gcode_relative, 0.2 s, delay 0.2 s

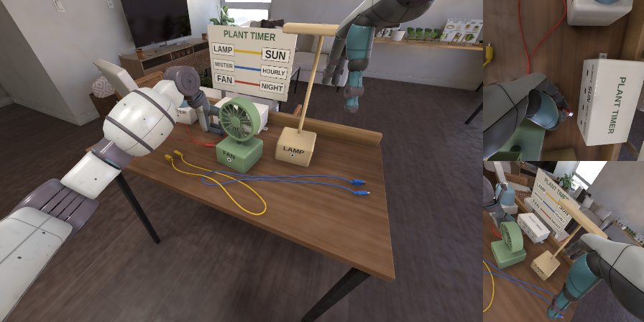R 672 -172 304, 0 0 -100, 100 0 0, 119, tips 21 -14 152, 30 130 154, 6 130 155. L 913 87 65, 30 -86 -41, 0 -43 90, 0, tips 21 -60 148, 29 -82 158, 9 -54 93. Base. Camera 258 6 453, 75 5 -66, 7 -100 0

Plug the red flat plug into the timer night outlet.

T2 G91 G1 X-0.6 Y-3.9 Z-1.0 A-3.2 B5.7 C3.7 S0.0
